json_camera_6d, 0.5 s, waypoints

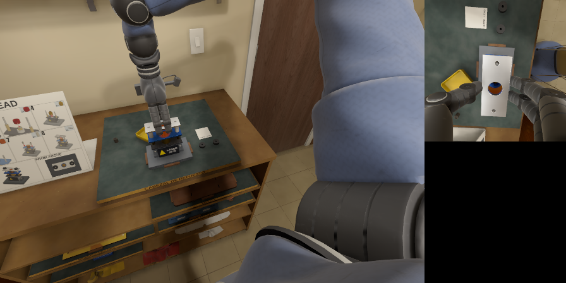R -176 -64 649, 0 71 70, 34 66 -67, 45, tips 0 -34 177, 15 33 178, -15 33 178. Base. Camera 587, 0 -71 -70
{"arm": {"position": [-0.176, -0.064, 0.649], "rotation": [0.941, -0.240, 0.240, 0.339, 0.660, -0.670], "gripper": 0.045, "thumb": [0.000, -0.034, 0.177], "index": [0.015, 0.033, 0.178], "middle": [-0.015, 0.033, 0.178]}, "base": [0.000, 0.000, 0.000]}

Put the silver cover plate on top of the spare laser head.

{"arm": {"position": [-0.176, -0.053, 0.659], "rotation": [0.941, -0.240, 0.239, 0.339, 0.660, -0.671], "gripper": 0.030, "thumb": [0.000, -0.023, 0.174], "index": [0.015, 0.024, 0.176], "middle": [-0.015, 0.024, 0.176]}, "base": [0.000, 0.000, 0.000]}
